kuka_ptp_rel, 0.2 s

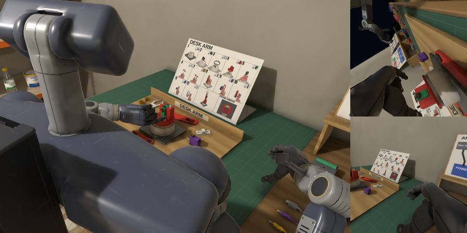R joints 107 51 -57 118 96 -76 6, 382 -329 150, 29 53 -80, 94 -3 33, 68, tips 15 5 124, 24 89 125, 6 88 125, -10 40 66, -22 39 59. L joints 74 76 -104 114 -17 10 4, 512 115 119, 95 -27 -16, 27 96 -4, 58, tips 15 3 125, 15 -97 125, 6 -44 74, -10 -40 66, -21 -39 60. Torso joints 462. Base. Camera -221 -310 657, 76 35 -55, 43 -90 3

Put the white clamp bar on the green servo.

R: GRIP(68.2)
L: PTP_REL {A1 -0.94, A2 2.99, A3 2.27, A4 1.05, A5 6.46, A6 -2.08, A7 7.46}
L: GRIP(42.8)
L: SET_thumb({thumb_x 0.1, thumb_y -6.3, thumb_z -0.2})
L: SET_index({index_x 0.1, index_y 9.2, index_z -0.3})
